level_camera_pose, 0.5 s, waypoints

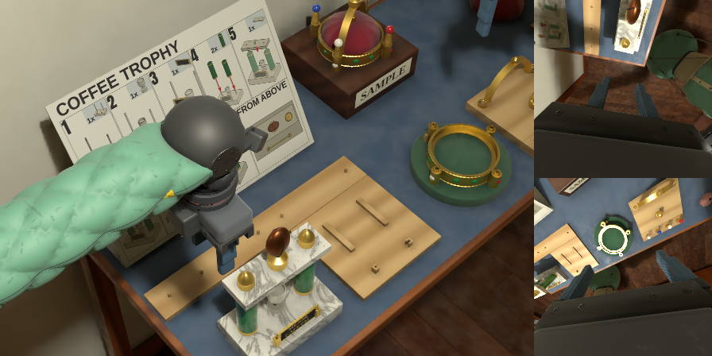R 387 838 997, 0 100 0, 90 0 44, 110. L -64 854 574, 0 100 0, 62 0 -78, 45. Camera 1935, 0 78 63, 100 0 0
R597710499500600500590500544110 L484714393500600500562500422045

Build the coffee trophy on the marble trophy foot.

R596710499500600500590500544110 L483714393500600500562500422045
